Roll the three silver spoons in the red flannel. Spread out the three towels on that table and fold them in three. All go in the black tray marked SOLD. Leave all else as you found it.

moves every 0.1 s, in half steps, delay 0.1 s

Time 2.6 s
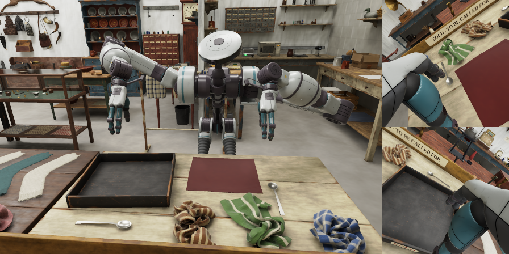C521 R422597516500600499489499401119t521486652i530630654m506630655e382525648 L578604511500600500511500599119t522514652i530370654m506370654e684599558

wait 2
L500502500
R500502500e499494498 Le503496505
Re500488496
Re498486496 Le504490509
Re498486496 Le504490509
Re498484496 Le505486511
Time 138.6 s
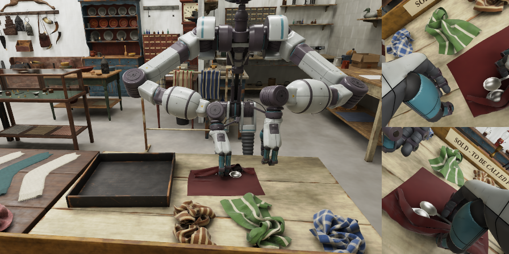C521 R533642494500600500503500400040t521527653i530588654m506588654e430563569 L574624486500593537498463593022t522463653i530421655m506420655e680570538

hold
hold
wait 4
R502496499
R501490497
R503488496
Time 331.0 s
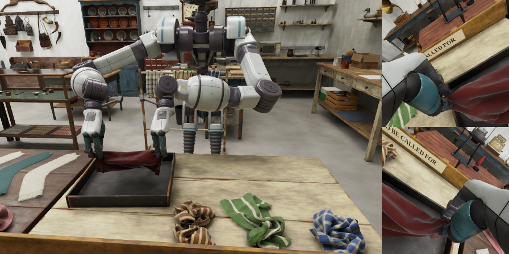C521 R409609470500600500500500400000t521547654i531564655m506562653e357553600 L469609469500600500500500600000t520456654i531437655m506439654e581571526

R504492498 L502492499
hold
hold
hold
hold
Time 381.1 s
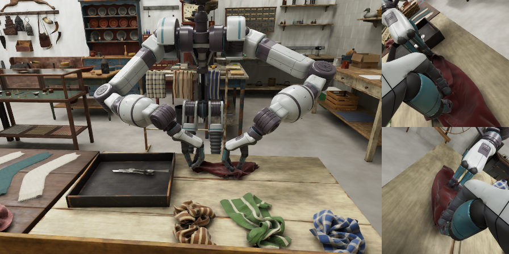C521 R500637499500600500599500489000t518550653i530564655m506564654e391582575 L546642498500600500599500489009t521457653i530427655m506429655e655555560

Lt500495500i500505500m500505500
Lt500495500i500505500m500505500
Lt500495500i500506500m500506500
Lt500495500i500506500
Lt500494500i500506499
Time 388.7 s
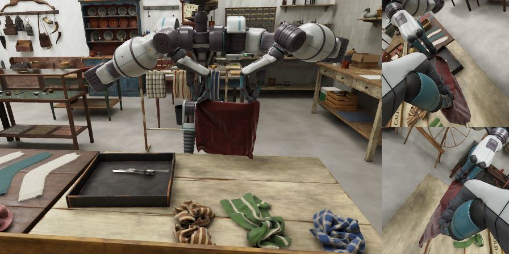C521 R506564503500600500599500489000t518550653i530564655m506564654e390553555 L559564498500600500599500489000t521450654i531440654m506438656e667525565

hold
hold
hold
hold
hold
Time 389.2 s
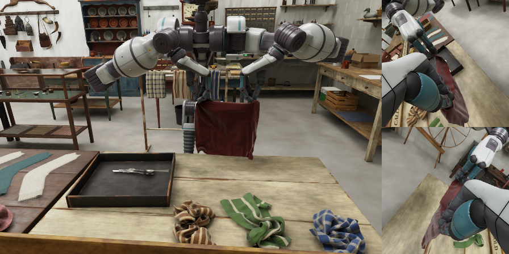C521 R506564503500600500599500489000t518550653i530564655m506564654e390553555 L559564498500600500599500489000t521450654i531440654m506438656e667525565

hold
hold
hold
hold
hold
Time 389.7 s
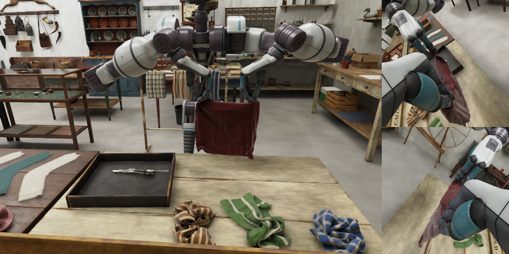C521 R506564503500600500599500489000t518550653i530564655m506564654e390553555 L559564498500600500599500489000t521450654i531440654m506438656e667525565

hold
hold
hold
hold
hold
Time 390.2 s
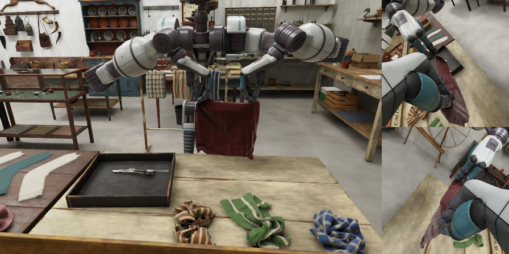C521 R506564503500600500599500489000t518550653i530564655m506564654e390553555 L559564498500600500599500489000t521450654i531440654m506438656e667525565

hold
hold
hold
hold
hold
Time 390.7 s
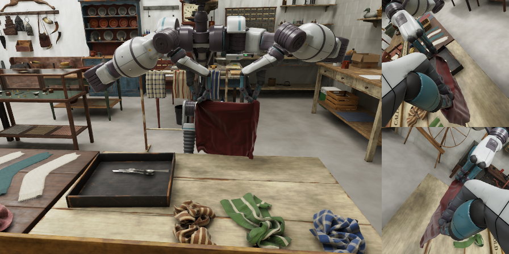C521 R506564503500600500599500489000t518550653i530564655m506564654e390553555 L559564498500600500599500489000t521450654i531440654m506438656e667525565

hold
hold
hold
R497502486 L499502485
R495504471 L497504470
R492506457 L492506457
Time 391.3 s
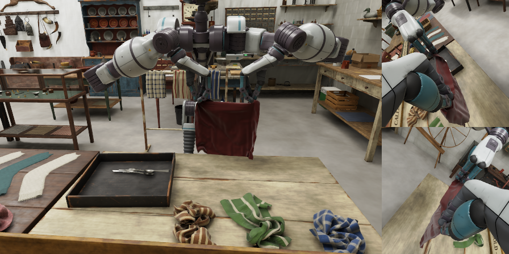C521 R506564502500600500599500489000t518550653i530564655m506564654e391553555 L559564497500600499599500489000t521450654i531440654m506438656e666525564

R492506451 L491506449
R490506447 L491506444
R488506444 L491506444500500500500e471502463
R489506441 L490506443e470500461
R491508440 L491506440e468502462
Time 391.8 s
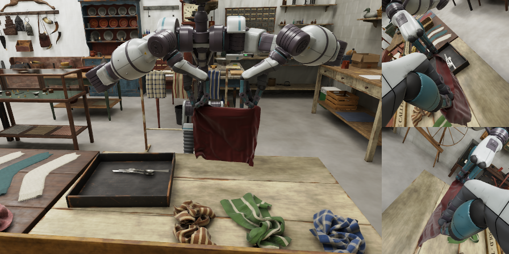C521 R504565489501600501599499489000t518550653i530564655m506564654e395552552 L556565484500600500599500489000t521450654i531440654m506438656e659528555

R490510443 L490510443e467506465
R490508447 L492508446e470504470
R492510457 L493510454
R493512463 L495510462
R496512473 L496510473
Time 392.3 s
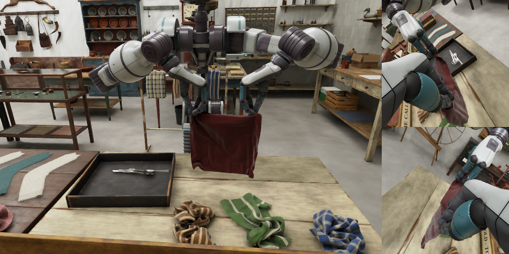C521 R501568474501600501599499489000t518550653i530564655m506564654e400551547 L554568469500600501599500489000t521450654i531440654m506438656e650529546

R497512484 L498514483
R497518495 L500518496
R499522503 L501524502
R501530506 L501530506
R500536509 L500534509
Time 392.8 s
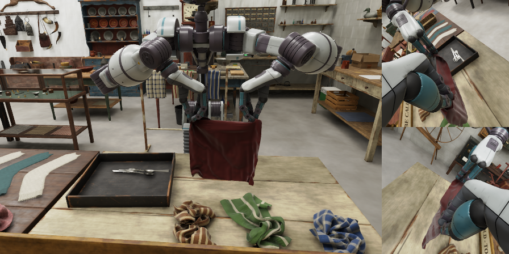C521 R500572470501600500599500489000t518550653i530564655m506564654e401553547 L553572465500600500599500489000t521450654i531440654m506438656e648531544

R501540511e492514511 L500538509
R501540511 L501540511
R501540515 L503540514e511508513
R501540520 L504542518e513508514
R501540526 L503544525e516512519
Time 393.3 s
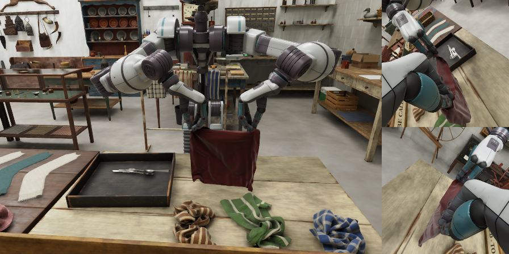C521 R501583473500600500599500489000t518550653i530564655m506564654e400558550 L553583468500600500599500489000t521450654i531440654m506438656e650535546

R501546530 L504546531
R504546536 L504546536
R505550542 L505550542
R503552547 L505552547
R502550550 L506550548
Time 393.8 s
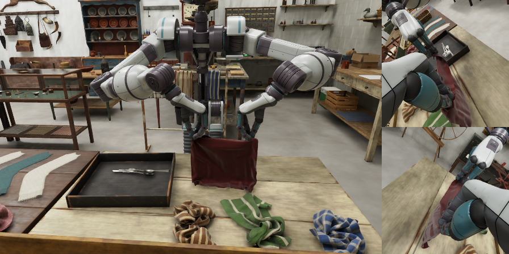C521 R502594481500600500599500489000t518550653i530564655m506564654e396565557 L554594475500600500599500489000t521450654i531440654m506438656e654539552

R504552554 L506552553
R505552556 L506552557e526504534
R506552557 L506552559
R506550559e480520532 L506552557
R505552560 L506554559
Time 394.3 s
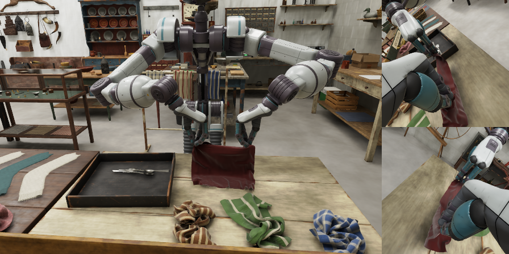C521 R503609496500600500599500489000t518550653i530564655m506564654e391573566 L556609491500600500599500489000t521450654i531440654m506438656e661541562

R504550558 L507550556
R506548557 L507548556
R506548557 L506548557
R505544556 L507546555
R503542552 L505542551e514498524
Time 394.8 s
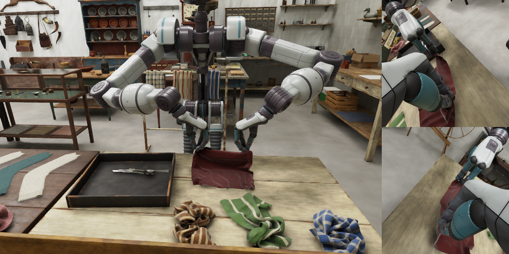C521 R505623512500600500599500489000t518550653i530564655m506564654e387579576 L557623507500600500599500489000t521450654i531440654m506438656e667544571

R503540547 L505540547
R504536545 L505538542
R503534538 L504536540
R503530534 L505530533
R503526530 L503526530
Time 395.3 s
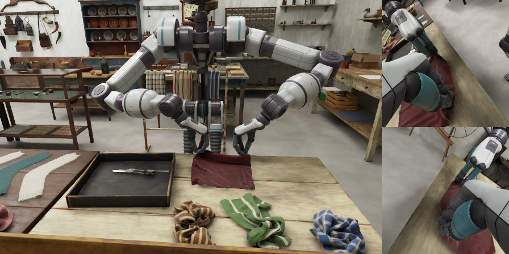C521 R506634525500600500599500489000t518550653i530564655m506564654e384584584 L559634519500600500599500489000t521450654i531440654m506438656e670545577

R502526528 L501526526
R501522524 L502524523
R502520521 L503522521
R502516519 L502518519
R501514515 L503514514
